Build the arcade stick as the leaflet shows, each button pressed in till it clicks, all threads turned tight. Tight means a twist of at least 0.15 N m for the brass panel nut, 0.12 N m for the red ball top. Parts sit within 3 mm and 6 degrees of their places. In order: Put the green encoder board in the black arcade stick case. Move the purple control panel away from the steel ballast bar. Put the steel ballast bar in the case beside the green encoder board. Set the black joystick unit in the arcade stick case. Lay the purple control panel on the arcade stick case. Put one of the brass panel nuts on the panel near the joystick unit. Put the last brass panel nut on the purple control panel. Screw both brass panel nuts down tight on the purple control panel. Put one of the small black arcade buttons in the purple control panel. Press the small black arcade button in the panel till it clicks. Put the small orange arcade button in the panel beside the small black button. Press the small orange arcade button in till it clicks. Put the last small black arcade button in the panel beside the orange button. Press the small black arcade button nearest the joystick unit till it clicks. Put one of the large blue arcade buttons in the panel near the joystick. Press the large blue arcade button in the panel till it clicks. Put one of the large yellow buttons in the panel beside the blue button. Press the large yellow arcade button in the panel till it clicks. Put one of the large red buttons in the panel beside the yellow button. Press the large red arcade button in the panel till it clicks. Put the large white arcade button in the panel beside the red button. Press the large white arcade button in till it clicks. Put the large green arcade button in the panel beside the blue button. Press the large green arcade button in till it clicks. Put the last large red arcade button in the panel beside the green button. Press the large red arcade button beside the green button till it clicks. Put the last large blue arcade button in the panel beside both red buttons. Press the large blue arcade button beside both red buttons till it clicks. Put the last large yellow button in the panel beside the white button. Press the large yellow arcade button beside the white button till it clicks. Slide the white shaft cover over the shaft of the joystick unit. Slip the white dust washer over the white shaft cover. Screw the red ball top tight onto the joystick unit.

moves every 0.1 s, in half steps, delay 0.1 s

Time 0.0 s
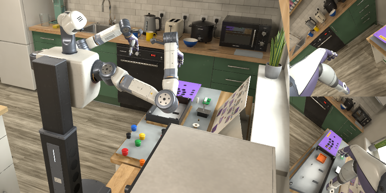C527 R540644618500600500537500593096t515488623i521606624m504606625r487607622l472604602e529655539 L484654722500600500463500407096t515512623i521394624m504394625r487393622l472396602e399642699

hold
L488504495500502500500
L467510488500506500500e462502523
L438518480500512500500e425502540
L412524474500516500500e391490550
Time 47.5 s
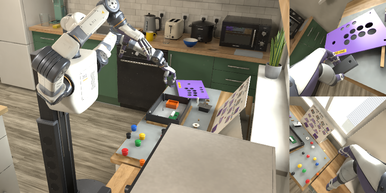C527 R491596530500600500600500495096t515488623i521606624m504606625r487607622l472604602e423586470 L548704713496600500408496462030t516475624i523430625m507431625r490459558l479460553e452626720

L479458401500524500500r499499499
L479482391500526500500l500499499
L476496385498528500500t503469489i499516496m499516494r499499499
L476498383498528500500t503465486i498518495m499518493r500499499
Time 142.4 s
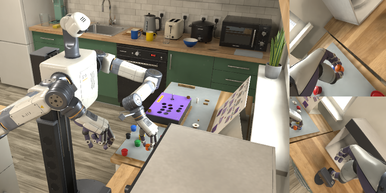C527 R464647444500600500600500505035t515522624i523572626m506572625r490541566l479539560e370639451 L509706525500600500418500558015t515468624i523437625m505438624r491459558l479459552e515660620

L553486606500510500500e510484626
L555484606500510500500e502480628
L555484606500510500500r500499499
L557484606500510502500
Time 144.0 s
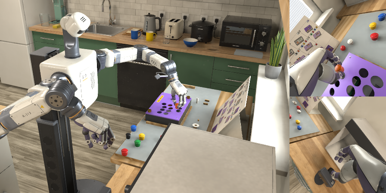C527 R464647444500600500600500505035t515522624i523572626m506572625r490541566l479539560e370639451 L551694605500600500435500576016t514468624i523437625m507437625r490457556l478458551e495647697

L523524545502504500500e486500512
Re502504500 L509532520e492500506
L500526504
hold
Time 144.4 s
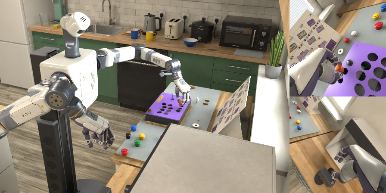C527 R464647444500600500600500505035t515522624i523572626m506572625r490541566l479539560e370639451 L558697618500600500438500579016t514468624i523437625m507437625r490457556l478458551e492647701

hold
hold
L498508500492500498500
L498516500488500494500
L498526502490500496500
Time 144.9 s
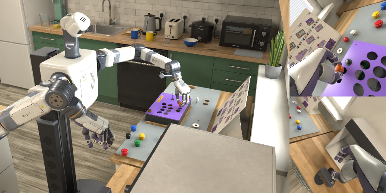C527 R464647443500600500600500504035t515522624i523572626m506572625r490541566l479539560e370639451 L558699617501600499438501579016t514468624i523437625m507437625r490457556l478458551e491647701

L498526502t502482495m499509497
L500518500498500500500
hold
hold
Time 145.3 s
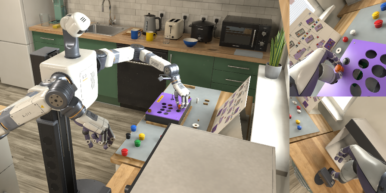C527 R464647444500600500600500505035t515522624i523572626m506572625r490541566l479539560e370639451 L557703618502600494438506578016t514468624i523438625m506437625r490457556l478458551e489649702

L500502500
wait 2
Lt502486496i499507498m500506498
L500504500t501495499i500502499m500502499
Lt500501500i500499500m500499500
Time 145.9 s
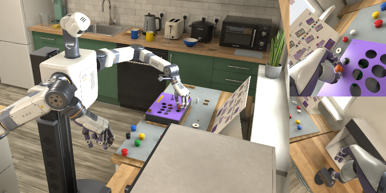C527 R464647444500600500600500505035t515522624i523572626m506572625r490541566l479539560e370639451 L557703618503600494438506578016t514468624i523438625m506438625r490457556l478458551e489649702

Lt500503500i500497500m500497500
Lt500505500i500495500m500495500
L500500500t501510500i500491500m500491500r500502504l500500503
L500486500498500498500t501511500i500494500m500494500l500501503
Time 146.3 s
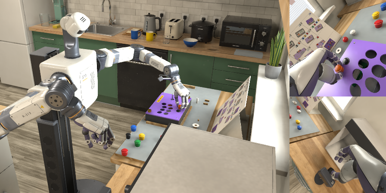C527 R463647444500600500600500504035t515522624i523572626m506572625r490541566l479539560e370639451 L557703617503600494438506578021t514470624i524434625m506434625r490457556l478458551e489649702

L502470498t501511500i500497500r500502507l501502506
L510464490496500494500t501503500r500500504
L517472477494500492500t500498500r500500504l500500503
L521494473494500492500l500500502
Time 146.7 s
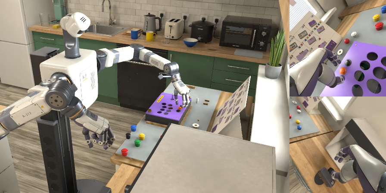C527 R464647444500600500600500504035t515522624i523572626m506572625r490541566l479539560e370639451 L558699617504600493438508578038t515481624i524428626m506428625r490459562l479460557e489648703

L519516477496500494500r500500502
L510532488498500496500t500499500r500500502
L504540494l500500501
L502538498r500501501
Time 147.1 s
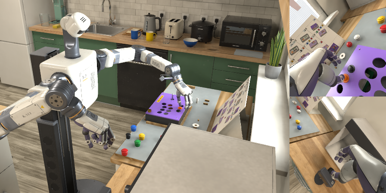C527 R464647443500600500600500504035t515522624i523572626m506572625r490541566l479539560e370639451 L561700612508599490439513578035t515478624i524428626m506428625r490459565l479460559e491650700

L502550500
L504550500t501499501
L504550500
Lt502499502
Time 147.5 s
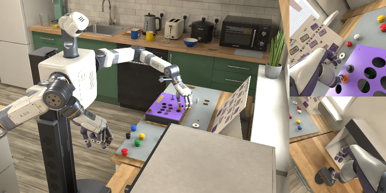C527 R462646444501600500600499505035t515522624i523572626m506572625r490541566l479539560e370639451 L561701612510599489439514578035t514478623i524428626m506428625r490460566l478460559e492650700

hold
hold
L500530496498502500500t503503502i500498500m500498500
L492512490498506500500
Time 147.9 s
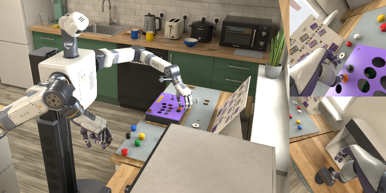C527 R462647444500600500600500505035t515522624i523572626m506572625r490541566l479539560e370639451 L561701612509599490439513578034t514477624i524428626m506428625r490460566l478460559e492650700

L469496473498516502500t504504502
L441484458500524502500t506504501e498486504
L412482443500532502500t506503500
L404486439502536500500t500500499
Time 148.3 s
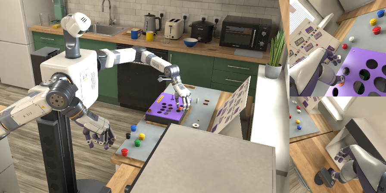C527 R464647444500600500600500504035t515522624i523572626m506572625r490541566l479539560e370639451 L556700608506599490446511583039t516481626i524426626m506426625r490460566l478460559e492650700

L400500435502540502500t498499499
L406504433504540502500
L406504433504540502500
L404502435504540502500
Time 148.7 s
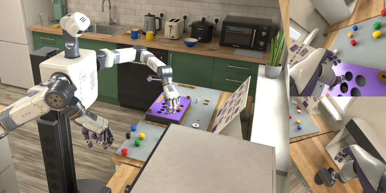C527 R464647444500600500600500504035t515522624i523572626m506572625r490541566l479539560e370639451 L537699596504600491468510594039t516481625i524426626m506426625r490460566l478460559e494650698

L402502435504540502500
L404502435504540502500e537504455
L406504435504538502500
L406504437506538500500
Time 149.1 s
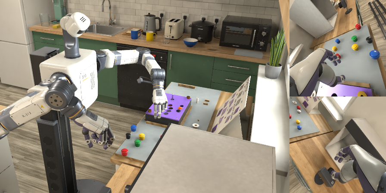C527 R463647444500600500600500504035t515522624i523572626m506572625r490541566l479539560e370639451 L518699583501600494494507600039t516480625i524426626m506426625r490460566l478460559e500651690

L404504435506538500500
L402502435504540500500
L404506435504538500500
L406510437504538500500e539508409
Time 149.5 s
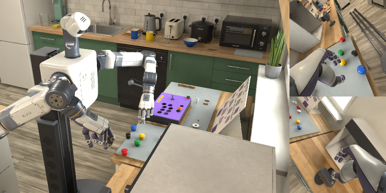C527 R464647444500600500600500505035t515522624i523572626m506572625r490541566l479539560e370639451 L500700571500600497520503598039t516480625i524426626m506426625r490460566l478460559e509653677

L422522446504532500500
L445534462502522500500
L469544481500512500500
L488544494
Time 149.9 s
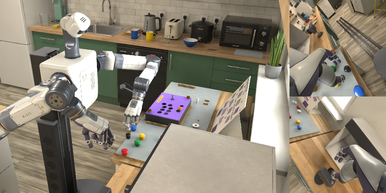C527 R464647443500600500600500504035t515522624i523572626m506572625r490541566l479539560e370639451 L484704561500600500541500591039t516480625i524426626m506426625r490460566l478460559e515656662

L498530502
hold
L502502500
hold
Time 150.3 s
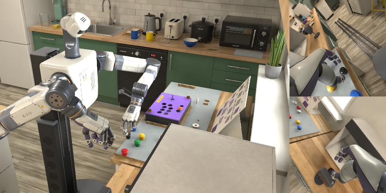C527 R464647444500600500600500505035t515522624i523572626m506572625r490541566l479539560e370639451 L483710560500600499543500591039t516480625i524426626m506426625r490460566l478460559e514659661

hold
hold
L500514500
L500528498
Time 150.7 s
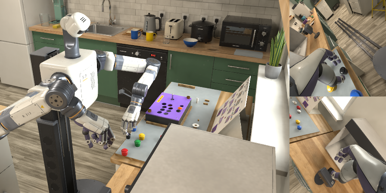C527 R464647444500600500600500505035t515522624i523572626m506572625r490541566l479539560e370639451 L483710560500600499542501591039t516480625i524426626m506426625r490460566l478460559e514659661

L500536498
L500532500
L500520500
hold
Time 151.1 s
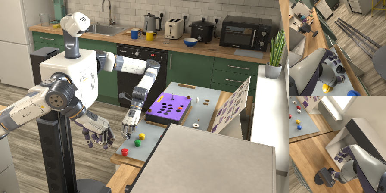C527 R464647443500600500600500504035t515522624i523572626m506572625r490541566l479539560e370639451 L483716560500600499543500591039t516480625i524426626m506426625r490460566l478460559e513662661

hold
hold
L500502500t499488500i500512500m500512500
hold
Lt500487500i500513500m500513500
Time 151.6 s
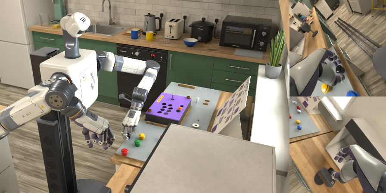C527 R464647444500600500600500504035t515522624i523572626m506572625r490541566l479539560e370639451 L483716560500600499542501591028t515475625i524432626m506432626r490460566l478460559e513663661

Lt501496499i500503499m500502499
Lt501490497i499505498m500503498r500500498l501500498
Lt502482493i498508496m500506496r500500497
Lt502481493i498510497m500508496l501500497
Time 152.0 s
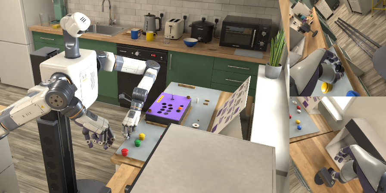C527 R464647444500600500600500504035t515522624i523572626m506572625r490541566l479539560e370639451 L483717560500600499542501591017t515469624i524437625m506438625r490460565l479460558e513663661

L500496500t502482494i498511497m500509497r500500497
L500478500r500500497l500500498
L502456502r500500497l500500498
L512428512500494500500r500500497l500500498e506452516
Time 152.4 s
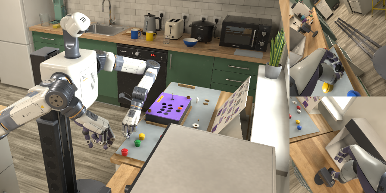C527 R464647444500600500600500504035t515522624i523572626m506572625r490541566l479539560e370639451 L483715560500600499542501591015t515468624i524437626m506438625r490460562l479460556e513663661

L527414523500488500500e501444530
L553426544502478500500t501482494r500499497l500499498
L572452562502472500500
L588478575500466500500
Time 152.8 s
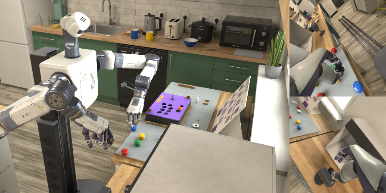C527 R463647443500600500600500504035t515522624i523572626m506572625r490541566l479539560e370639451 L490700566500600500533500594015t515468624i524437626m506438625r491460558l479460553e513653666

L592488577500464500500r499499499l500499498
L592494577500462500500
L590494577500462500500
L590494577500462500500r500499499
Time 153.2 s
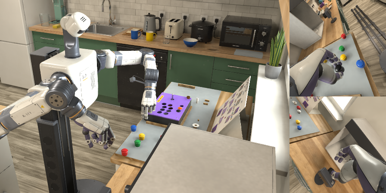C527 R464647444500600500600500505035t515522624i523572626m506572625r490541566l479539560e370639451 L507697580500600500509500600015t515468624i524437626m506438625r490459557l478459551e505651684

L592494579502462500500e456480559
L590494577502464500500
L594494577502462498500
L592496577500462500500
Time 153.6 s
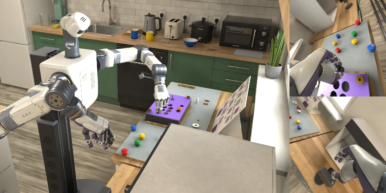C527 R464647444500600500600500504035t515522624i523572626m506572625r490541566l479539560e370639451 L525696596500600500484500599015t515468624i524437626m506438625r490458556l478458551e496648696

L590496577500462500500
L592494579500462500500
L590494577502464498500
L590494575502464500500
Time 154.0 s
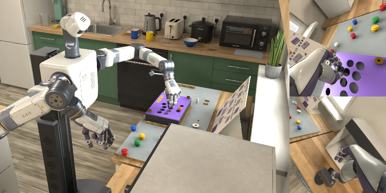C527 R464647444500600500600500504035t515522624i523572626m506572625r490541566l479539560e370639451 L543695611500600500460500591015t515468624i524437626m506438625r490458556l478458551e491647701

L586498573500464500500
L574504560500470498500e496494504
L551514544500478498500
L529524523
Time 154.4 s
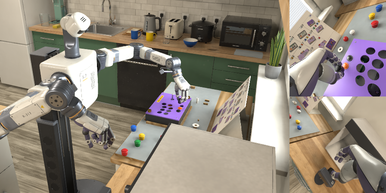C527 R464647444500600500600500505035t515522624i523572626m506572625r490541566l479539560e370639451 L559695624500600500441500581015t515468624i524437626m506438625r490458556l478458551e489646703

L510532510
L500536500
L498532500
L500520498
